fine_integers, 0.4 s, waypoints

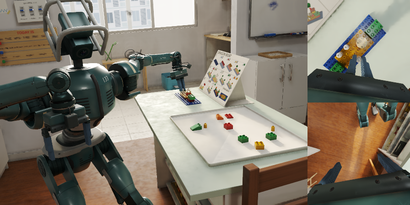R 343 -237 182, 0 0 -100, 0 100 0, 110. L -74 758 66, 25 -1 -97, -3 -100 0, 15. Base. Camera 1091 -579 558, -70 65 -31, 69 72 -7
34258,-23680,18179,-8,-31413,-8,11000,-7440,75839,6638,31089,-436,3917,1457,0,0,0

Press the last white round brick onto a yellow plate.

34250,-23686,18202,-5,-31414,-1,11000,-7256,75972,6186,31106,-444,3882,0,-10,-4,0
